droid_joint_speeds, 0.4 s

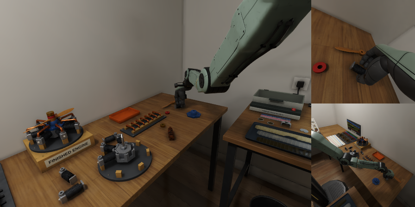R joints 47 43 45 10 -52 -16, 636 -520 30, 0 0 -100, 83 -56 0, 39, tips 20 27 149, 31 85 150, 8 83 150, -13 48 80. Torso joints 646. Base. Camera 51 380 475, 62 -68 -38, -75 -66 -5

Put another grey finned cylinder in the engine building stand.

[0.00, 0.01, -0.04, 0.00, 0.03, -0.01, 0.80, 0.000, 0.015, 0.000, 0.000, -0.016, 0.000, 0.000, -0.020, 0.000, 0.000, 0.000, 0.000, 0.000, 0.000, 0.000, 0.000]
